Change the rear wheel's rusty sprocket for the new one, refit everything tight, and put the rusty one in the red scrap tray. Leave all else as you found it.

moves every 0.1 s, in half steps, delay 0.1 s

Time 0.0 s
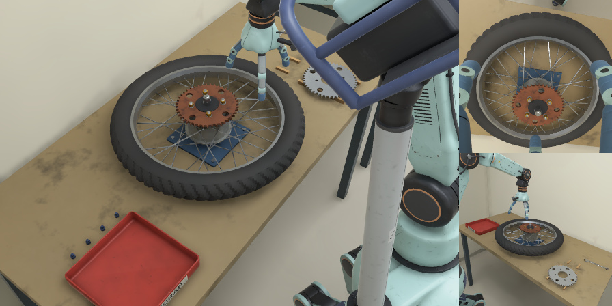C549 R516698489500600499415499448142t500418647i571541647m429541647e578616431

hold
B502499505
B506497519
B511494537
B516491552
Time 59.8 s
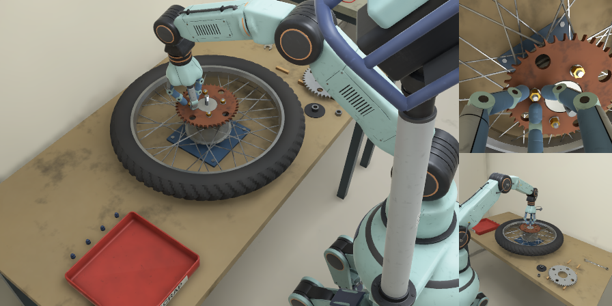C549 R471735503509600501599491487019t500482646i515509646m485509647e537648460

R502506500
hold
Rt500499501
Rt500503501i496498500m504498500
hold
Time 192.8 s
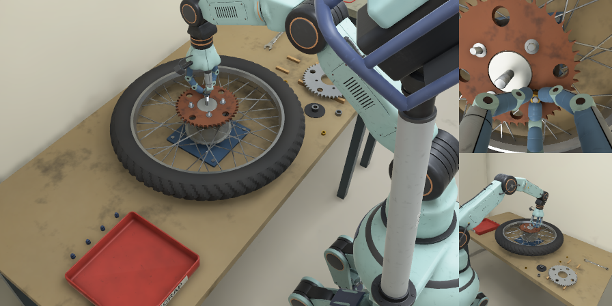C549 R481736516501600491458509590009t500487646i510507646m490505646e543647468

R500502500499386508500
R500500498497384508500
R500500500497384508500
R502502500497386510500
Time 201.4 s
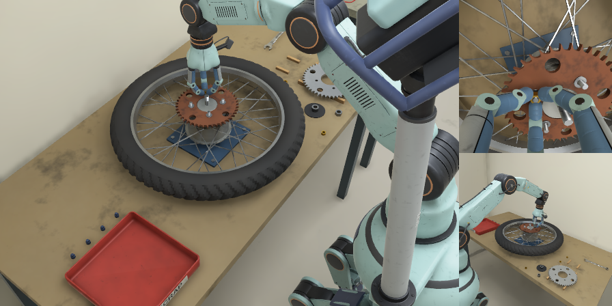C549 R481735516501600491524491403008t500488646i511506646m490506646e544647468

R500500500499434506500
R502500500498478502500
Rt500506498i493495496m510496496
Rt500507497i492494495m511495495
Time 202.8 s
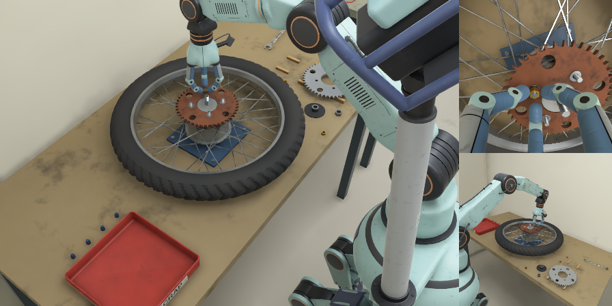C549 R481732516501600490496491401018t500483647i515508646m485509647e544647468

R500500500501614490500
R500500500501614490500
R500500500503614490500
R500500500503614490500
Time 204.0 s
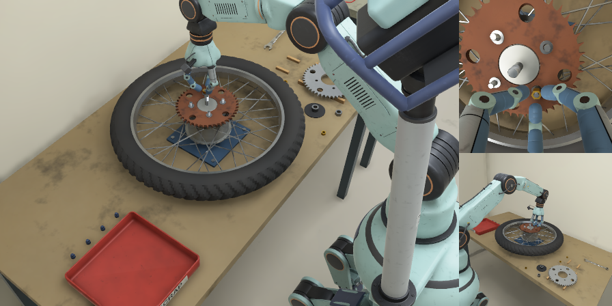C549 R481732516502600491453509588019t500483647i515508646m485509647e544647468

R500500500503614492500
R500500500501614492500
R500500500501614490500
R500500500503616490500
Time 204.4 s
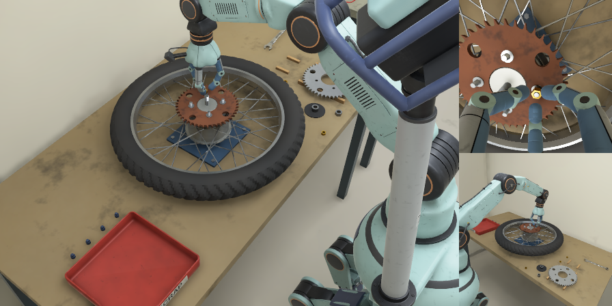C549 R481732516501600491537508592019t500483647i515508646m485509647e544646468

R500500500503614490500
R500500500503614490500
R500502500501608492500
R500508500501568496500
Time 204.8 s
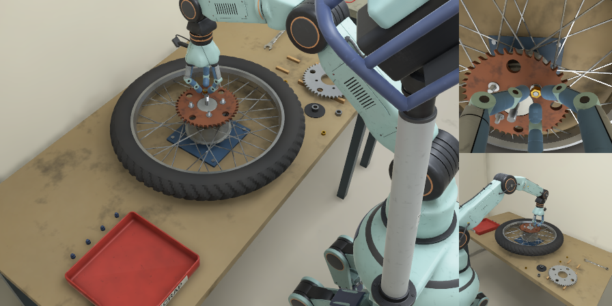C549 R481732516502600491595501532019t500483647i515508646m485509647e544647468

R500514500
R500514500
R500510500500500500500
hold
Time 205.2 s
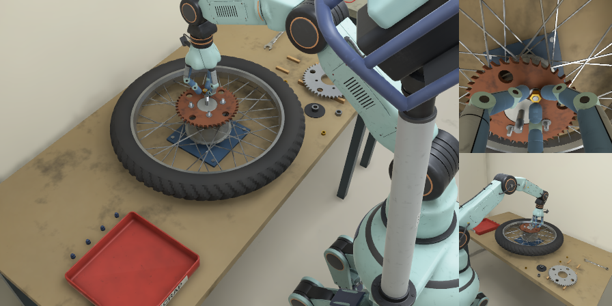C549 R481735516501600491599500513019t500483647i515508646m485509647e544647468

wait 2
Rt500505500i497498501m505497500
hold
Rt500505500i496498500m505497500
R500502500t500501500i495497500m505497500
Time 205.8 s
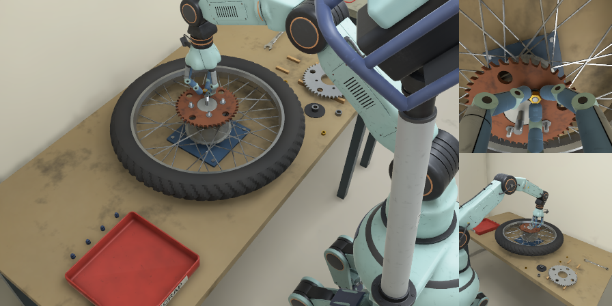C549 R481735516501600491599500513013t500486647i513507647m488507647e544647468

Rt500501499i499499499m502499499
Rt500504498i495497498m506497497
Rt500508496i491496495m510495494
Rt500509496i490495495m510494494
R500502500498474502500
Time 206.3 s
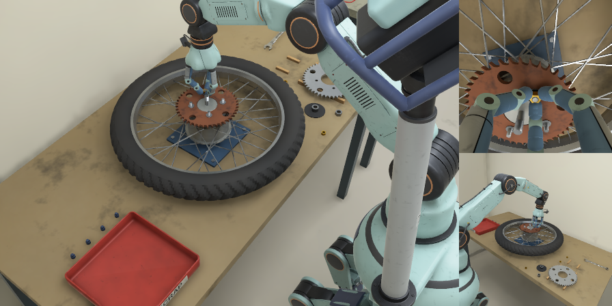C549 R481735516501600491599500513009t500487646i511506647m490506647e544647468

R500500500499428506500
R500500500499396508500i491494495
R500500500499388508500i492494495m510495494
R500500500497386510500
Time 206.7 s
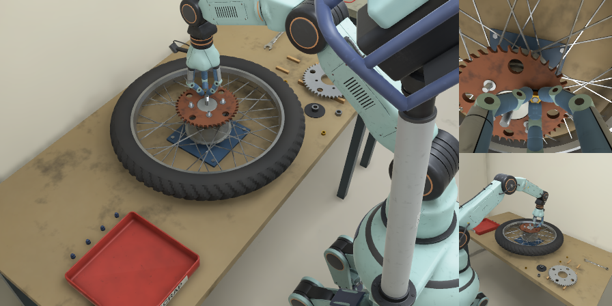C549 R481735516502600491576505564008t500487646i510507646m490505647e544647468

R500500500497386510500
R500500500497384510500
R500500500497384510500
R500500500499386508500
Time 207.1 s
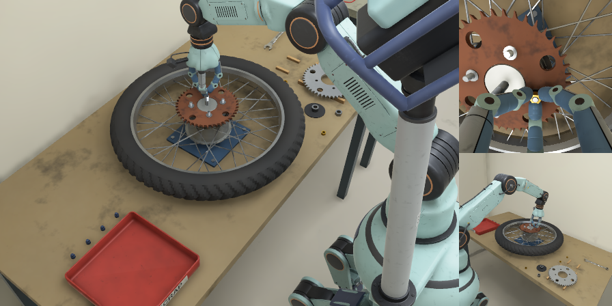C549 R481735516501600491500509600008t500488646i511506646m490505646e544647468

R500500498499386508500
R500500498497384510500
R500500500497386510500
R500500500497386510500
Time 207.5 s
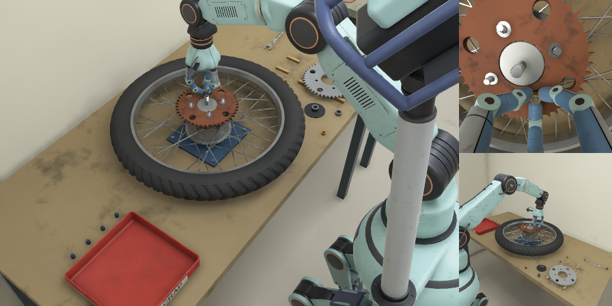C549 R481735516501600491423507563008t500488646i511507646m490506646e543647468

R500500498497386508500i492493495
R500500498499384508500
R500500500499384510500
R502500500497386510500
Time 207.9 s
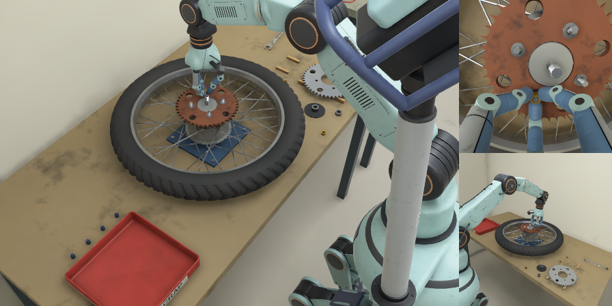C549 R481735516502600491402500482008t500488646i511506646m490506646e543647468

R502500500497386510500
R500500500497386508500
R502500500499384508500
R502500500499384510500
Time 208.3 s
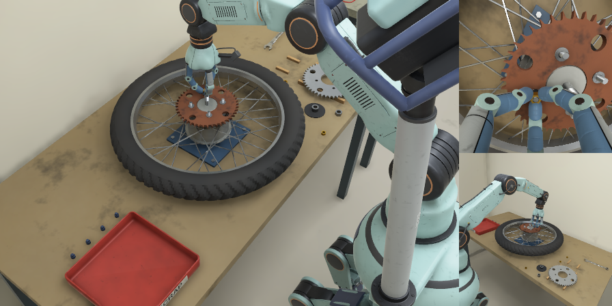C549 R481735516502600491450493414008t500488646i511506646m490506646e543648468

R502500500497386510500
R502500500497386510500
R502500500499386510500
R502500500499410506500
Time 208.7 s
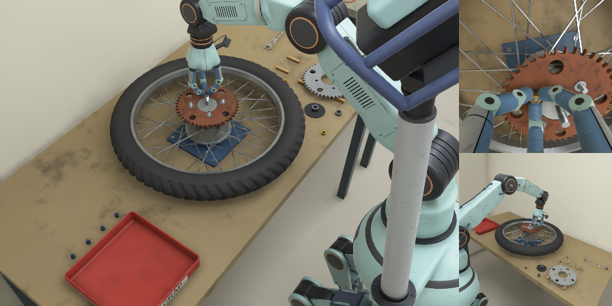C549 R481735516501600491534491407008t500488646i511506646m489506646e544647468

R500500500498458502500
hold
hold
R502500500500500500500t500505497i494495496m508496496
R502496500t500502499i498498499m503499499
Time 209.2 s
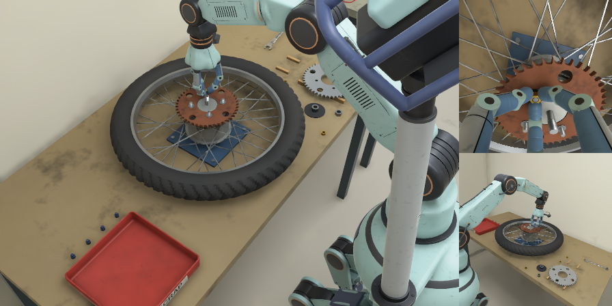C549 R481735516502600490560491421008t500488646i511506646m490506646e543648468

R500488500t500499500i501501500m499501500
R500480500500508500500t500497500i503502500m497502500
R500484500501548496500t500497500i503502500
R500494500503592492500t500497500i503502500m497502500
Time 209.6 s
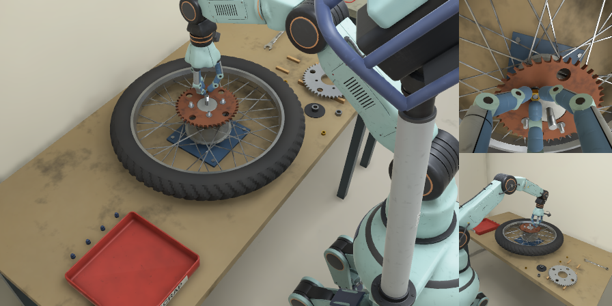C549 R481733516501600490559491419011t500486646i512507646m488506647e544647468

R500500500503610490500
R500500500501614490500t500499500m498501500
R500500500501614492500
R500500500503614492500
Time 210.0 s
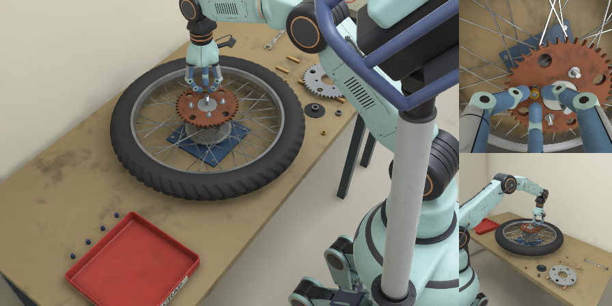C549 R481732516502600491485491401018t500483646i515509646m485508647e544647468

R500498500503616490500
R500500500501616490500
R500500500501616490500
R500500500501614490500
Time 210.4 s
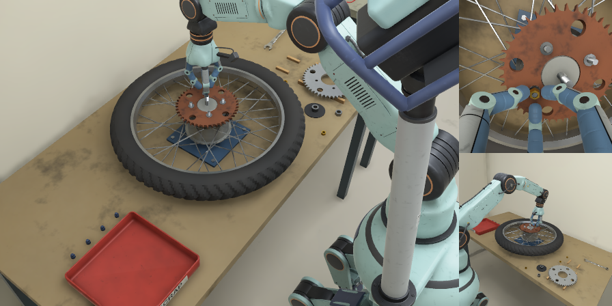C549 R481732516501600491415496448019t500483646i515509646m485508647e544646468

R500500500503614490500
R500500500503614490500
R500500500503614490500
R500500500501616492500
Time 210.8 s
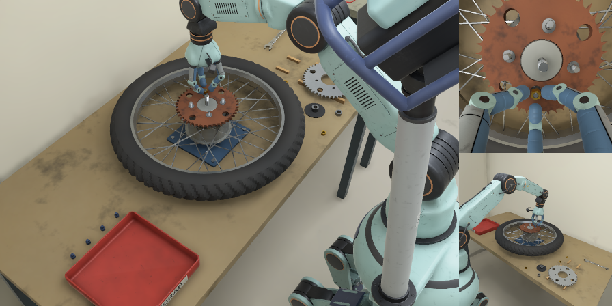C549 R481732516502600491405505531019t500483646i515509646m485508647e544646468

R500500500501614492500
R500498500503616490500
R500500500503614490500
R500500500503614490500
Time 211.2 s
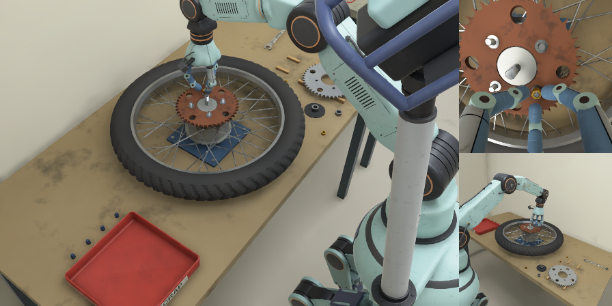C549 R481732516502600491464509593019t500483646i515509646m485508647e544646468

R500500502501614492500
R500500500501612492500
R500500500503616490500
R500500500503616490500
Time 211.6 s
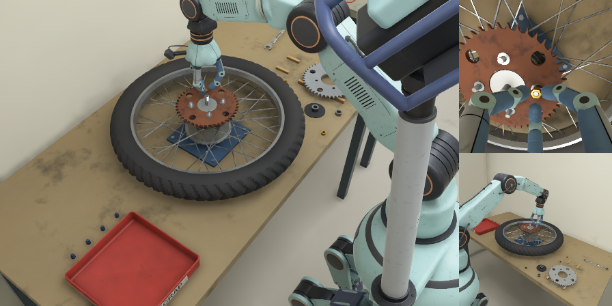C549 R481732516501600490547508588019t500483646i515509646m485508647e544646468

R500500500503616490500
R500500500501608492500
R500508500501564496500
R500516500502522498500
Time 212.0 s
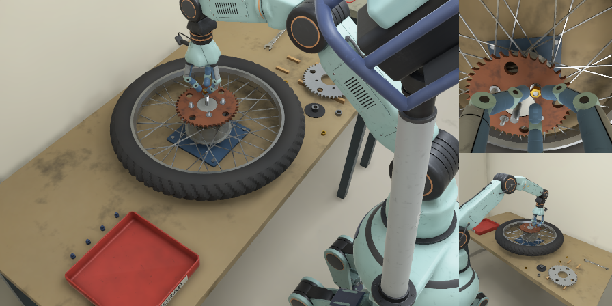C549 R481732516501600490597501522019t500483646i515509646m485508647e544646468

R500514500
R500508500
R500504500
hold
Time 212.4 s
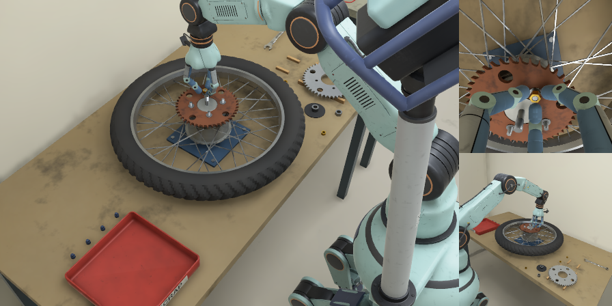C549 R481735516501600491599500512019t500483646i515509646m485508647e544647468

hold
Rt500505500i496498500m505498500
hold
Rt500505500i496498500m505498500
Rt500499500i496497500m505497500
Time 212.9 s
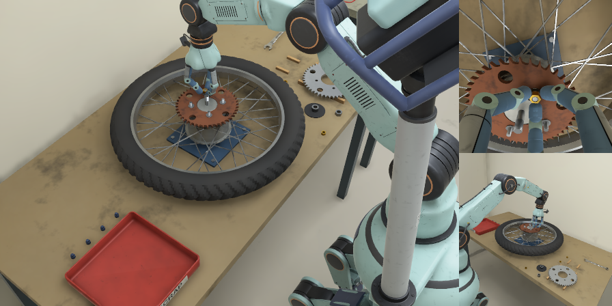C549 R481735516501600491599500513013t500486647i513507647m487507647e544647468

Rt500501499i499499499m502499499
Rt500505498i495497497m505496497
Rt500509496i491495494m509495494
Rt500509496m509494494
R500500500498494500500
R500500500499456504500
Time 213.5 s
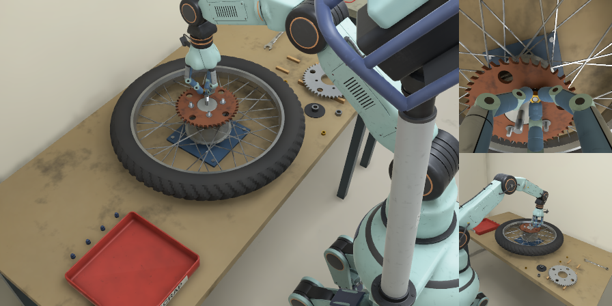C549 R481735516501600491599500513009t500487646i511506646m490506646e544647468

R500500500499414508500m509495495
R500498500499396508500i492494496
R500500500497392508500
R500500500497392508500
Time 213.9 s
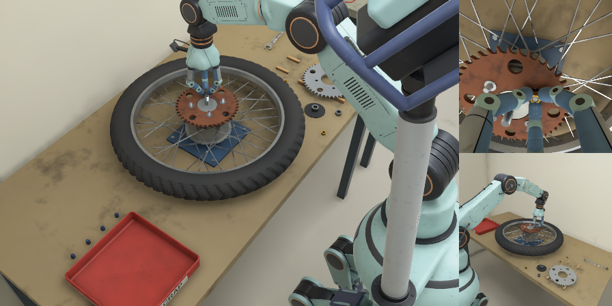C549 R481735516501600491579504561009t500488646i510507646m489506646e544647468

R500500500499394510500
R500500498499394510500
R500498500497392508500
R500500500497392508500
